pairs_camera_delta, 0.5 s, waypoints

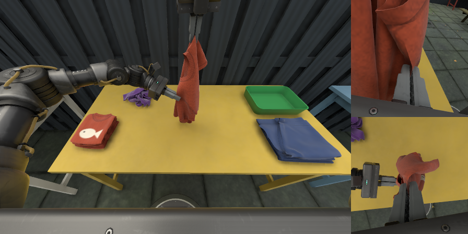R 60 -261 387, 0 50 86, 100 -9 5, 3. L 11 -89 529, 90 43 9, -29 73 -61, 2. Base. Camera 1418, 0 -65 -76

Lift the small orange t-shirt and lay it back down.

R: position x=+10 y=-5 z=+3 rotation rx=+0.8 ry=+8.4 rz=+14.9 grip=+3 | L: position x=-42 y=-27 z=-18 rotation rx=+4.4 ry=-8.8 rz=+3.0 grip=-2 | base forward=+0 left=+0 turn_left=+0.0
